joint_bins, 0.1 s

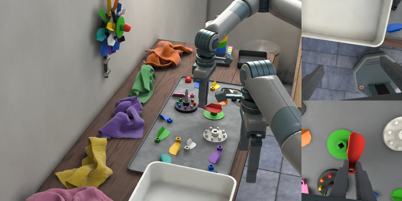R joints 105 55 -115 109 -86 75 -107, 567 -340 66, 0 0 -100, 37 93 0, 15. L joints 99 49 -79 122 -76 102 -105, 492 232 227, 0 0 -100, 0 -100 0, 128. Torso joints 622. Camera 720 1312 1048, 2 -86 -51, -100 -3 0

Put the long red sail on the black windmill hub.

128 132 127 127 127 128 118 0 128 128 128 128 128 128 128 255 128
